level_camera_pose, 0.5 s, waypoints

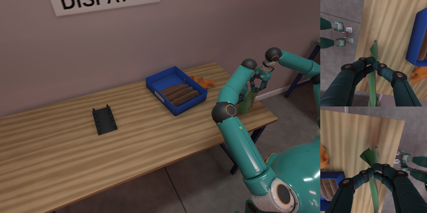R 560 752 870, -3 100 5, 56 6 -83, 0, tips 0 -8 146, 12 8 147, -12 7 147. L 404 751 762, -3 100 4, -57 -5 82, 0, tips 0 6 146, 12 -6 147, -12 -6 147. Base. Camera 977, 1 72 69, 100 -1 0
R640688468497600505556506417000t500500500i500500500m500500500 L601688441497600504443495582000t500500500i500500500m500500500 B500500500

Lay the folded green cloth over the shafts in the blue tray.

R626667471493599513555515418000t500510496i500493497m500493497 L588667445492599511444487582000t500490495i500507497m500507497
